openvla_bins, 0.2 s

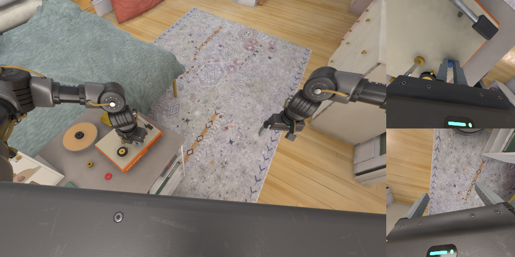R 351 26 710, -1 50 87, -100 -8 3, 110. L -251 64 756, -2 50 86, 96 26 -13, 14. Base. Camera 753, 2 -51 -86

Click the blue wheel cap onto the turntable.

128 128 128 128 128 128 255 124 125 117 128 128 128 0 128 128 128
